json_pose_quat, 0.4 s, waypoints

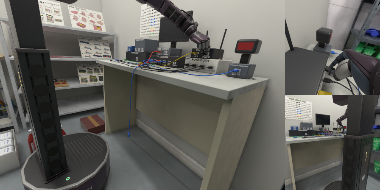R 541 -574 958, 45 -18 -88, -35 -94 1, 0, tips 10 31 103, 13 49 105, 6 37 52, -8 36 47, -18 35 43. Base. Camera -209 -838 939, 70 65 -31, 69 -72 6
{"arm": {"position": [0.541, -0.574, 0.958], "rotation": [0.049, 0.953, -0.172, 0.245], "gripper": 0.000, "thumb": [0.010, 0.031, 0.103], "index": [0.013, 0.049, 0.105], "middle": [0.006, 0.037, 0.052], "ring": [-0.008, 0.036, 0.047], "little": [-0.018, 0.035, 0.043]}, "base": [0.000, 0.000, 0.000]}

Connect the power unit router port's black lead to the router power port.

{"arm": {"position": [0.550, -0.573, 0.956], "rotation": [0.047, 0.953, -0.170, 0.248], "gripper": 0.008, "thumb": [0.011, 0.024, 0.103], "index": [0.013, 0.057, 0.105], "middle": [0.006, 0.037, 0.054], "ring": [-0.008, 0.035, 0.047], "little": [-0.018, 0.034, 0.044]}, "base": [0.000, 0.000, 0.001]}
